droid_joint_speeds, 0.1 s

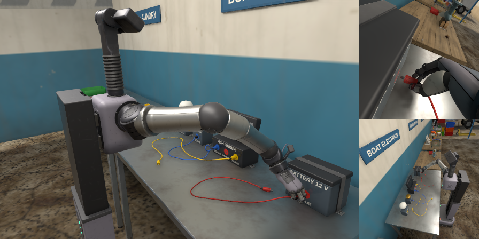R joints 120 61 23 84 66 56 -32, 511 -496 872, 41 0 -91, -25 -96 -11, 9, tips 12 28 104, 19 50 105, 5 51 105, -8 36 47. Torso joints 782. Base. Camera -225 -964 1433, 47 82 -31, 86 -51 -5

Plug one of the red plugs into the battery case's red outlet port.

[-0.12, -0.11, 0.07, -0.16, 0.11, -0.04, -0.05, 1.00, 0.000, 0.000, 0.000, 0.000, 0.000, 0.000, 0.000, 0.000, 0.000, 0.000, 0.000, 0.000, 0.000, 0.000, 0.000, 0.00]
